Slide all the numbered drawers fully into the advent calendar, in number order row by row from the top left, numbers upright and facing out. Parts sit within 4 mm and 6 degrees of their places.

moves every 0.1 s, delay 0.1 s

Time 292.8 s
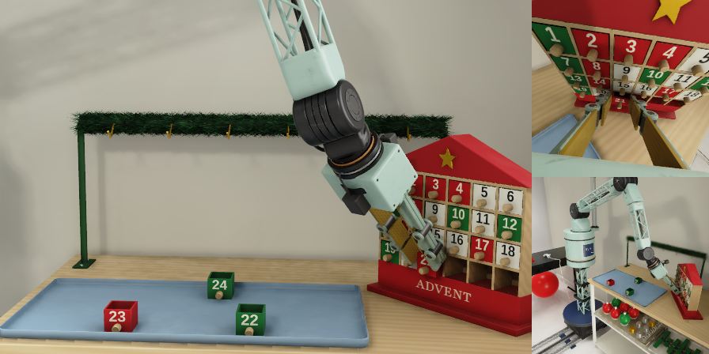C509 R566584598553574541561500421043e470415573

R499500500
R500500500500500500511
R500500500
hold
hold
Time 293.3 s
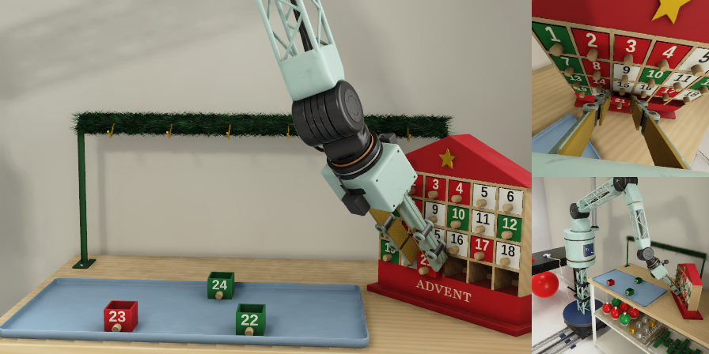C509 R566584598553574541561500421054e470415573

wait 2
R497500498
R493500495
R489500494
R485503495
R482511501
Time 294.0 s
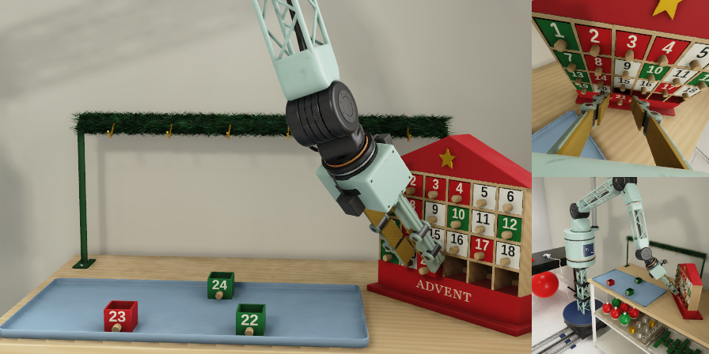C509 R562584596553574541561500421054e470414571

R482517506
R485517510
R490512510
R498506509
R505502507
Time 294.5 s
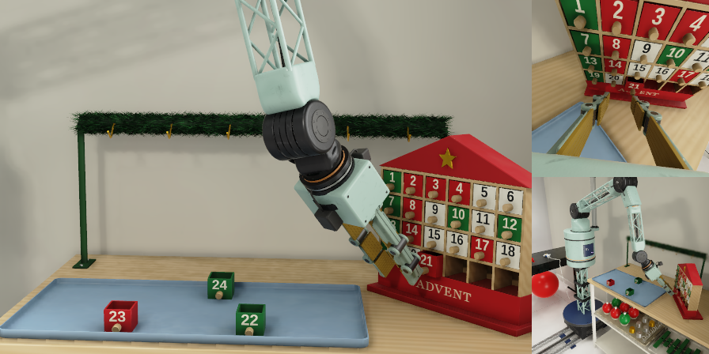C509 R555592600554574541561500421054e471418573

R508499506
R507499506
R506499505
R504500503
R502499501
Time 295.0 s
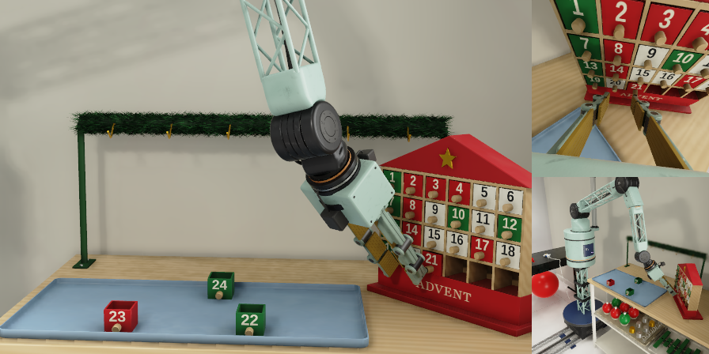C509 R559591603553574541561500421054e472418575

hold
hold
hold
R495500496
R488498490
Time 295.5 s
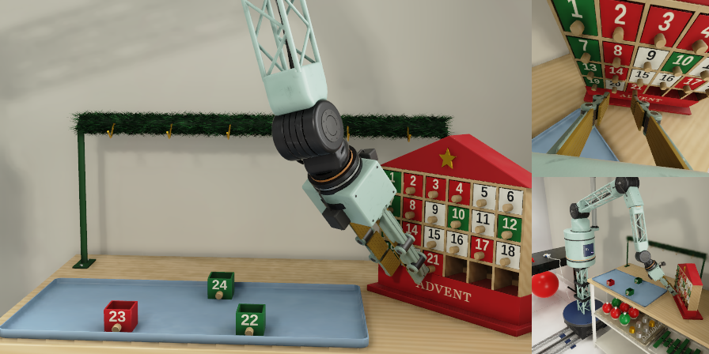C509 R558591603553574541561500421054e472418575

R479496483500499500500
R471495477500497500500
R465495471501492501500
R461495468501487501500
R459496467501483501500
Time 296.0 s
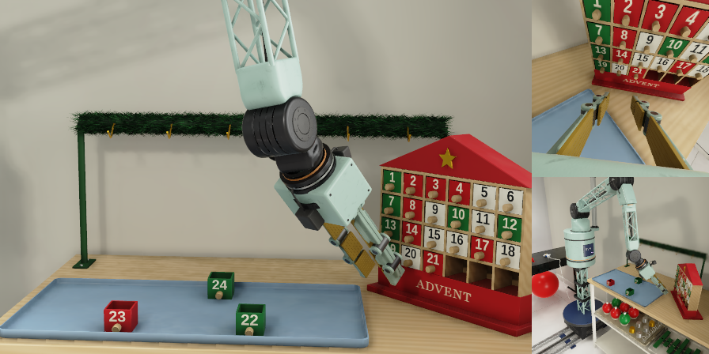C509 R542589590550574545569499427054e467413561

R459496468501480501500
R459496468501479502500
R460496467501479502500
R460496467500479502500
R460497468500480502500
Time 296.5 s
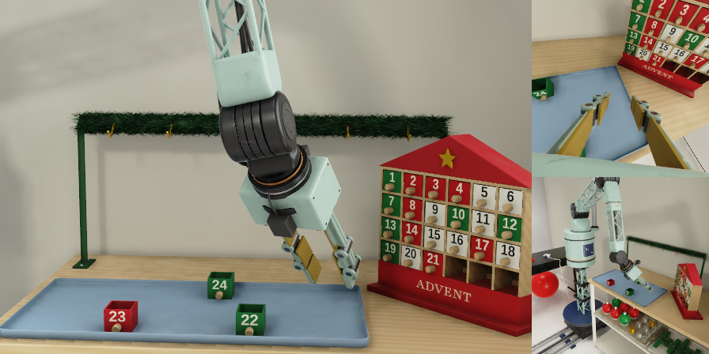C509 R520586573531574559590498456054e458411539

R459497469501480502500
R459498468501480502500
R461501468500481502500
R463502471500484502500
R468505478500489503500
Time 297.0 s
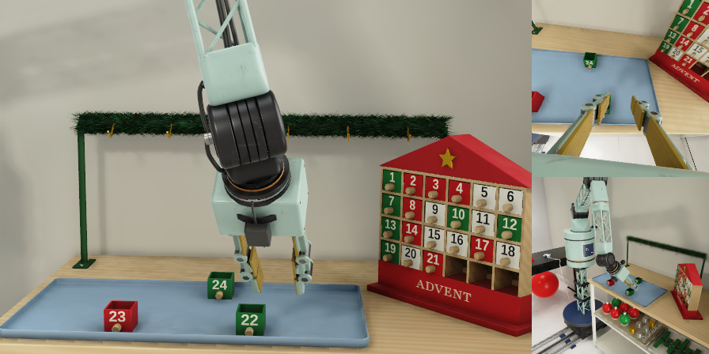C509 R499585557511574566599498486054e451413523

R475508484499494502500
R485510492
R492510498
R497507501
R500503501500499501500
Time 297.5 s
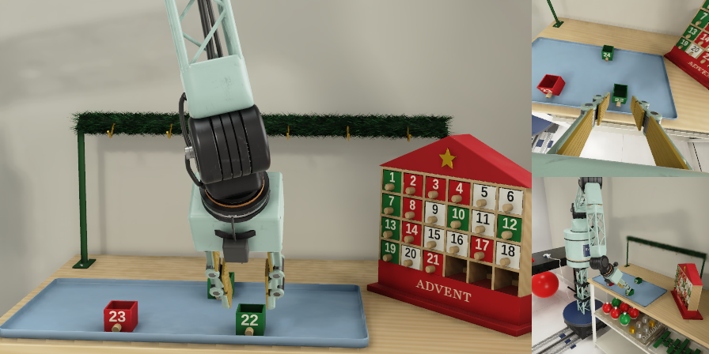C509 R491589553506574567600499491054e450416519

R500500500500499501500
hold
hold
R500506502
R501512504
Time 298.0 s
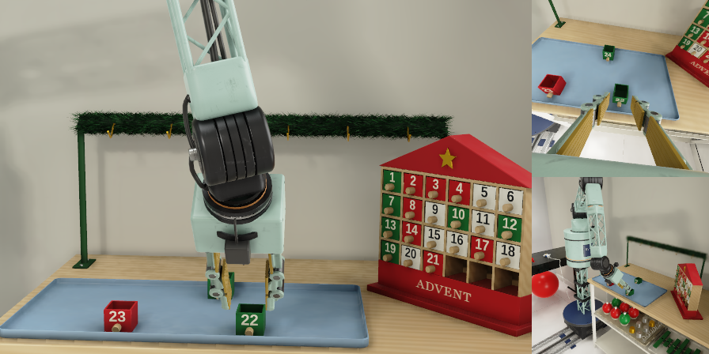C509 R491590553505574567600500492054e450417519

R501518507
R501520508
R500518507
R500514505
R500509503
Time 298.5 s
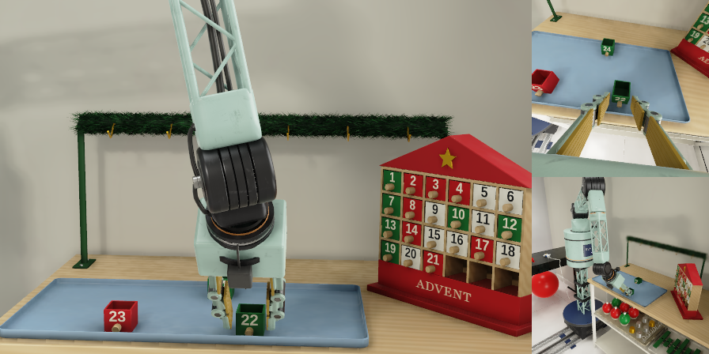C509 R491599557505574567600501492054e454425520

R500505502
R500502501
hold
hold
R500500500500500500460
R500500500500500500460
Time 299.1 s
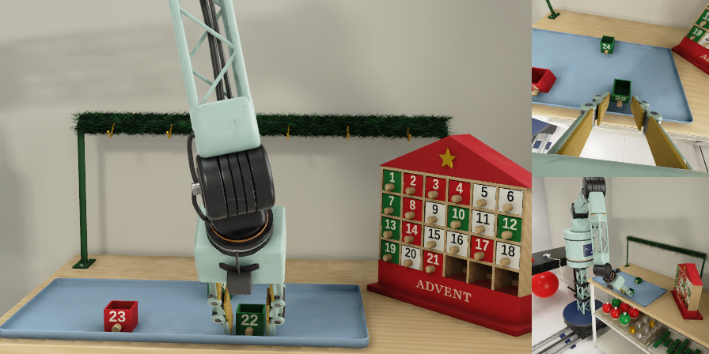C509 R491601557505574567600500492054e454426520

R500500500500500500460
R499500500500500500460
R500500500500500500490
R500500500500500500490
R500500501500500500490
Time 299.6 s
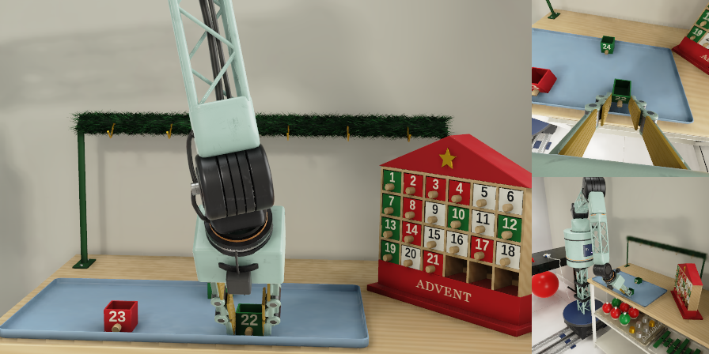C509 R491601557505574567600500492042e454426520

hold
R500500500
hold
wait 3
R500493498
R500484497
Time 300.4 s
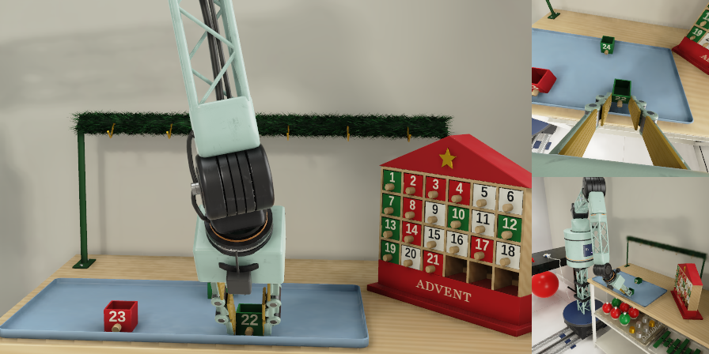C509 R491600558505574567600500492042e454425520

R500473494
R502467493
R510467496501501501500
R520472501501503501500
R533482508502508500500
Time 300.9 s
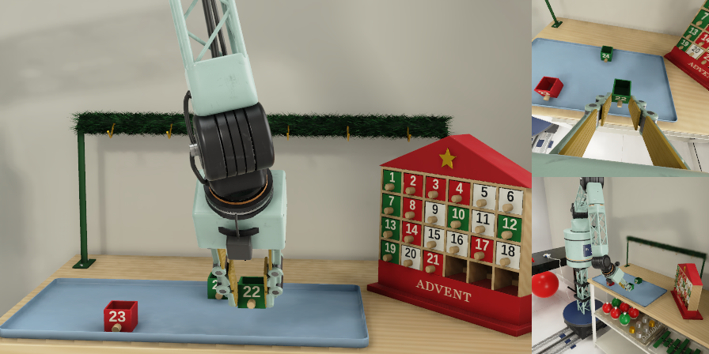C509 R494585555507575566599500490042e450412523

R543491513503513499500
R548499515503517497500
R548503515503520496500
R547504516503521496500
R547505516503521496500
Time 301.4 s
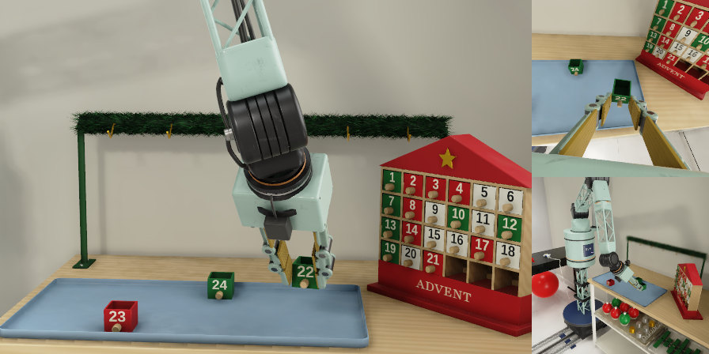C509 R517582562524572565594501465042e455414530

R547506516502521496500
R547506516502521496500
R547506516502522497500
R546506517502521497500
R545506518501518497500
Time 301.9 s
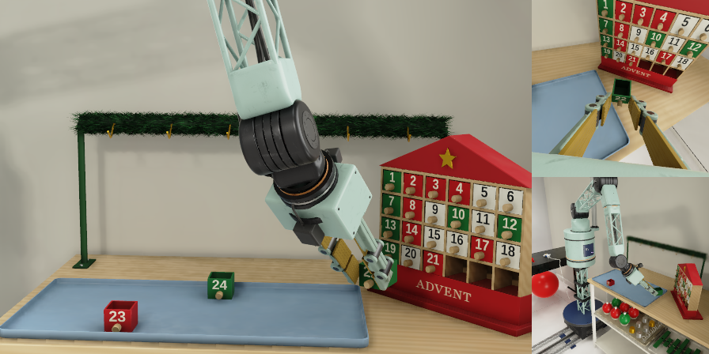C509 R543585570548568556575501434042e463419542

R543506518501515497500
R536505518500510497500
R527504516500506498500
R518503512
R512502509
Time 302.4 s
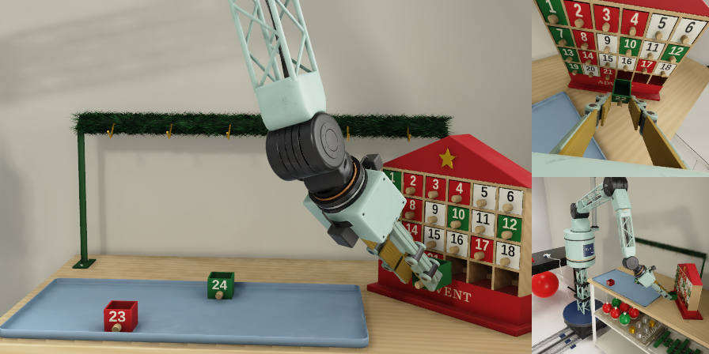C509 R562588579558566547562501421042e469424554

R505501504
hold
hold
hold
R503500502
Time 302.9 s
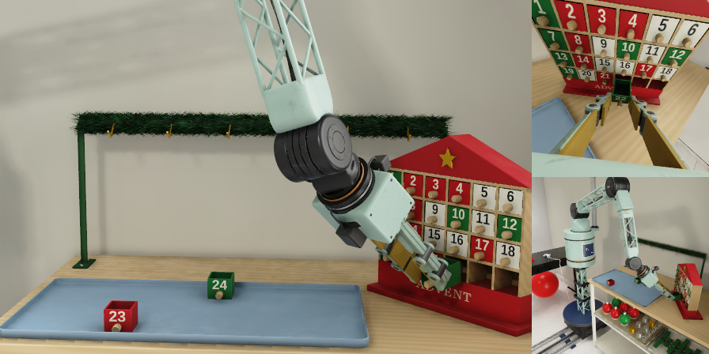C509 R564588581559566547561500421042e469424555

R506500504
R507501506
R506500505
R504500504499500500500
R504499503498500501500
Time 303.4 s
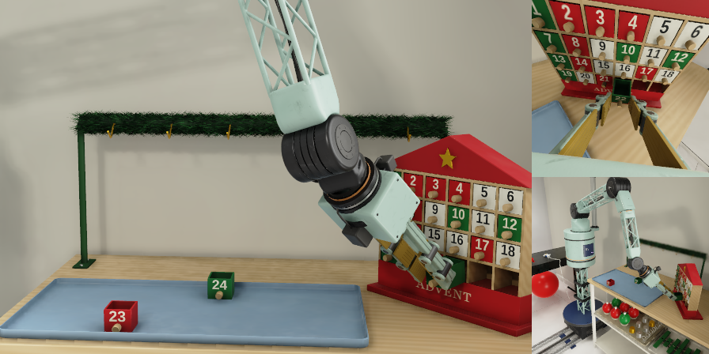C509 R567588583559566547562501421042e470425557

R506498505497501503500
R508497507496501505500
R511496508495500505500
R512497509496500504500
R510498508497500503500
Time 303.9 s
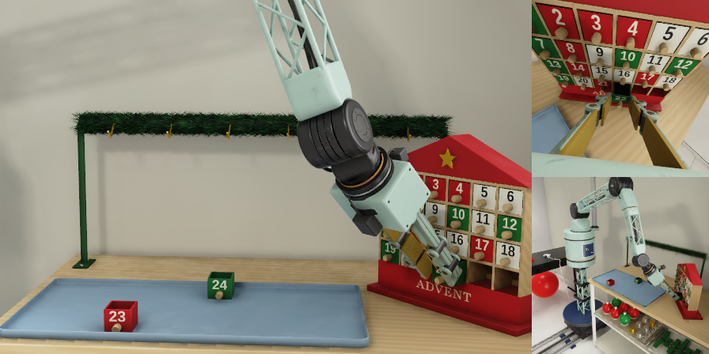C509 R571587586555572543562500421042e471422564

R507499506
hold
R501500501
hold
hold
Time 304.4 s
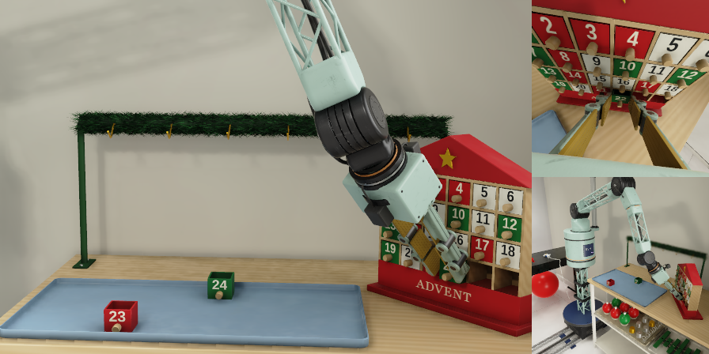C509 R574587588553574541561500421042e471422566

R500500500500500500511
hold
hold
hold
hold
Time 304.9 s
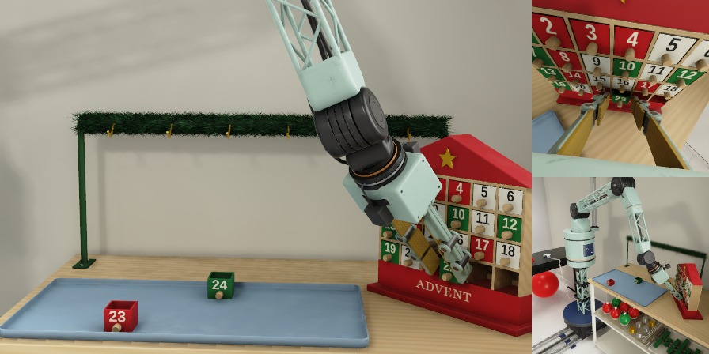C509 R574587588553574541561500421054e471422566

hold
R497500498
R494501496
R489501494
R485503495
R483505500
R482509506500500501500
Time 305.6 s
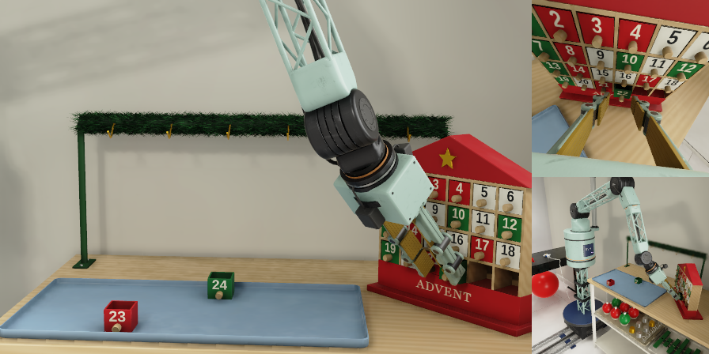C509 R568587586554574541561500421054e470420564

R485511510
R490511510
R498506509
R504502508
R507499507
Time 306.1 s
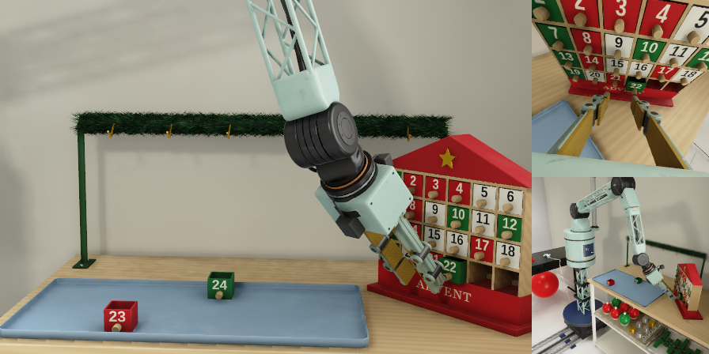C509 R564592591553574541561500421054e471421567

R507500505
R506500504
R504499503
hold
hold
